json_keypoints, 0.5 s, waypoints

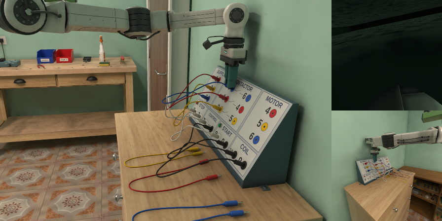R 963 32 212, 1 0 -100, 0 -100 0, 11. Base. Camera 543 -862 451, 20 92 -33, 98 -21 1
{"arm": {"points": [961.8, 32.3, 332.3, 962.5, 47.6, 212.3, 962.5, 16.3, 212.4]}, "base": [0.0, 0.0, 0.000]}

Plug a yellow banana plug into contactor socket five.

{"arm": {"points": [961.3, 31.3, 332.1, 963.3, 54.0, 212.2, 963.3, 9.6, 212.0]}, "base": [-0.1, 0.0, 0.000]}
